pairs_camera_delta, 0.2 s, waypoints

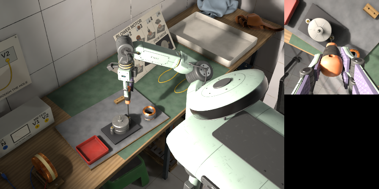R -66 -18 1515, 2 72 69, 25 -67 69, 31. Base. Camera 2148, 0 -72 -70

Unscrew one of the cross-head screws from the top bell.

position x=+0 y=+1 z=+2 rotation rx=+0.0 ry=-20.8 rz=-20.2 grip=-9
